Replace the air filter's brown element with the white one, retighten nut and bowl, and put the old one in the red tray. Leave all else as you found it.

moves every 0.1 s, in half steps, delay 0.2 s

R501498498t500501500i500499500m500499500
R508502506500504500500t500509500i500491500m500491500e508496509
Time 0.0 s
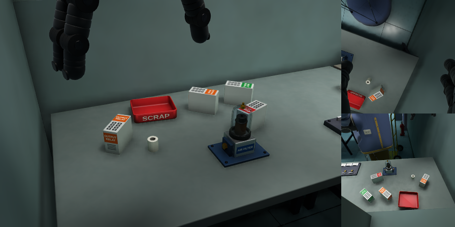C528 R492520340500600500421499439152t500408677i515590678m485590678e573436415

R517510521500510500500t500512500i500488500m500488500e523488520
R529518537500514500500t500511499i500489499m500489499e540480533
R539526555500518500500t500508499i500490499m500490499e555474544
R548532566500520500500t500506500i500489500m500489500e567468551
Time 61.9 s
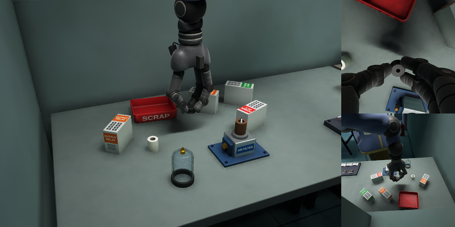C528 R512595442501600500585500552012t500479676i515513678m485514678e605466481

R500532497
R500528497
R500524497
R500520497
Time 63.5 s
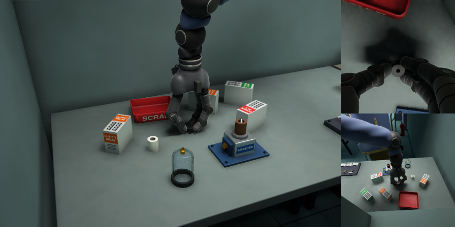C528 R512610442500600500589500545012t500479676i515513678m485514678e600475484

hold
hold
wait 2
Rt500510497i500491497m500490496
Rt500503499i500497499m500497499
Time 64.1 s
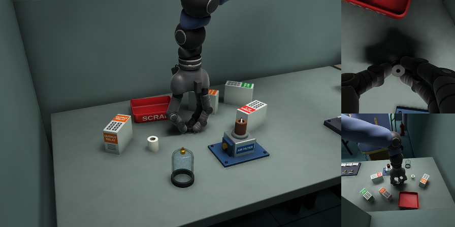C528 R512610442500600500589500545012t500479676i515513678m485514678e600475484

Rt500499500i500501500m500501500
R501494498t500498500i500502500m500502500
R501480498t500497500i500503500m500503500
R500460497t500496500i500504500m500504500
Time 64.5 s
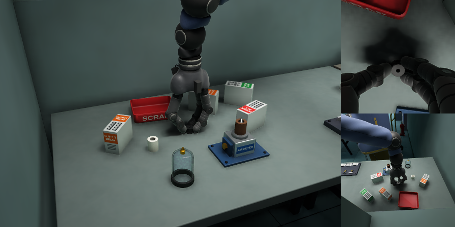C528 R512610442500600500589500545015t500477676i515514678m485516678e600475484

R500438497t500488500i500518500m500517500
R501422496t500491500i500516500m500515500
R502406494500502500500t500495500
R508402489498504499500m500504500e530444480
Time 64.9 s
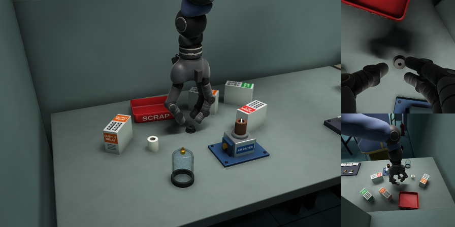C528 R512601442500600500589500545033t500469676i515524678m485526678e603471483

R529412472500506497500m500501500e536446482
R552432452501506498500
R567458438500506500500
R576480432498506499500
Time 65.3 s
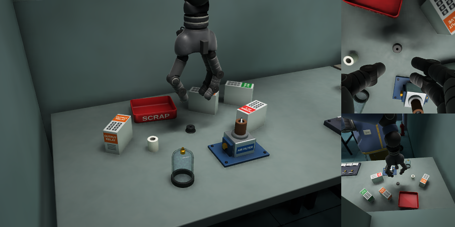C528 R516582438500600500591500542043t500466676i515532678m485532678e610459479

R579498429500506497500e528494509
R575510431500506497500e520496507
R566524440498506499500e510508510
R553538450498506499500
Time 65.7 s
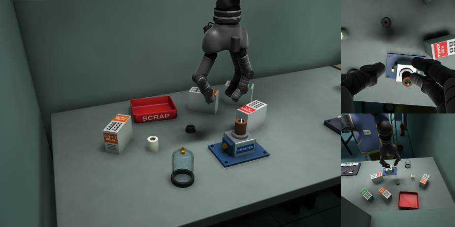C528 R533578424500600501593500538043t500466676i515532678m485532678e619455480

R534548468498506499500
R514550485500506497500
R502540494500506497500
R501528496500504500500
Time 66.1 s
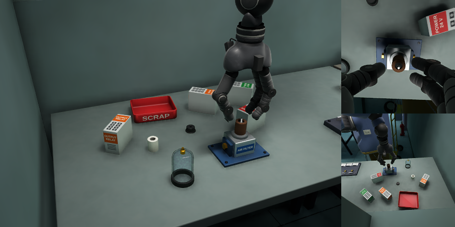C528 R542587416500600500594500534043t500467676i515532678m485532678e618457482

R502512497
R502502497
hold
hold
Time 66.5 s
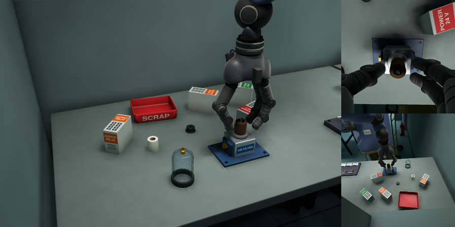C528 R543592416500600500595500531043t500467676i515532678m485532678e615462484

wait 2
Rt500504500i500495500m500494500
hold
Rt500504500m500494500
Rt500504500i500495500m500494499
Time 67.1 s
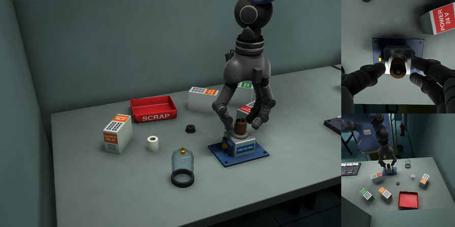C528 R543592416500600500595500531041t500467676i515531678m485531678e615462484

Rt500504500m500494499
Rt500504500i500495500m500495500
Rt500504500i500495500m500496500
Rt500504500i500495500m500496500
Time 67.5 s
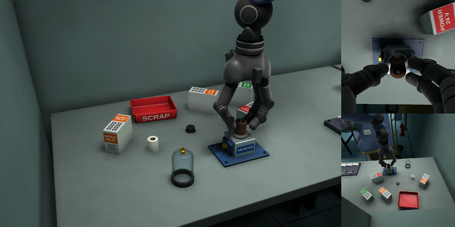C528 R543592416500600500595500531029t500473676i515525678m485523678e615462484

Rt500499500i500495500m500495500
Ri500495500
Ri500495500m500496500
Ri500501500m500495500
